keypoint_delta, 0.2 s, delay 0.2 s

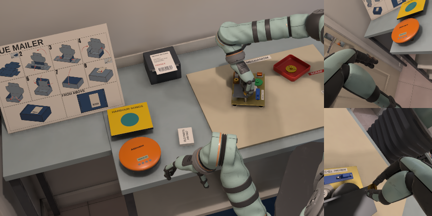R 194 1146 1180, 0 100 0, 44 0 -90, 3, tips 13 29 104, 13 52 105, 6 38 53. L -16 1028 740, 0 100 0, 92 0 -40, 81, tips 13 10 103, 18 -89 104, 3 -89 105. Base. Camera 1222, -6 71 70, 100 8 0

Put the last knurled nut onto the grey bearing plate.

R500502502501500497497501505t501510497i502490497m500500501 L500500500500500500500500500 B500500500
